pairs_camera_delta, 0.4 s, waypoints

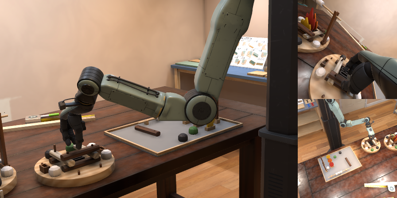R -251 146 1390, 6 96 28, -60 -19 78, 31, tips 19 31 149, 31 82 150, 8 82 150, -13 48 79. Base. Camera 1504, -5 -97 -25

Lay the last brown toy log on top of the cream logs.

position x=+35 y=-28 z=+49 rotation rx=+0.6 ry=+15.3 rz=+4.2 thumb thumb_x=+0 thumb_y=+0 thumb_z=+0 index index_x=+0 index_y=+0 index_z=+0 middle middle_x=+0 middle_y=+1 middle_z=+0 ring ring_x=+0 ring_y=+0 ring_z=+0
